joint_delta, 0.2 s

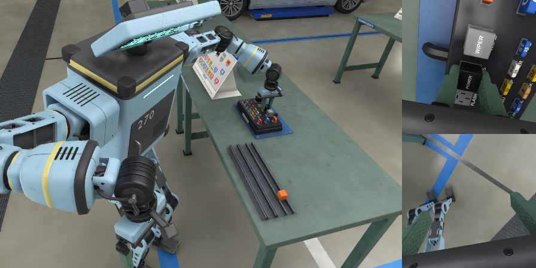R joints -2 114 20 114 112 -83 30, 372 -426 331, 0 0 -100, 0 -100 0, 110. L joints 76 85 -87 78 93 -65 -53, 351 646 69, 0 0 -100, -71 -70 0, 27. Torso joints 492. Base. Camera 633 -694 952, -34 69 -64, 88 47 4

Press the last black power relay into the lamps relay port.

R502499500500500499500500 L500500501502497499502473 B500500500
